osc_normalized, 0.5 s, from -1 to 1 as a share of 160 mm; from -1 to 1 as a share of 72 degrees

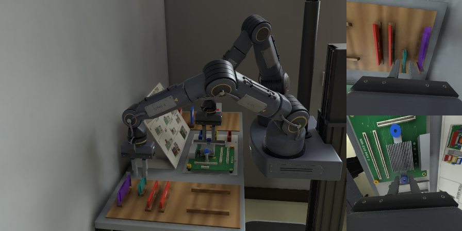R 358 -10 66, 0 0 -100, 100 -9 0, 27. L 578 345 83, 0 -1 -100, 100 -2 0, 24. Base. Camera 257 1326 679, 18 -92 -35, -98 -17 -5

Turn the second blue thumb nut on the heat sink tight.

[-0.003, -0.001, -0.002, 0.002, 0.001, 0.773, 0.52, 0.000, 0.000, 0.000, 0.000, 0.000, 0.000, 0.57, 0.000, 0.000, 0.000]
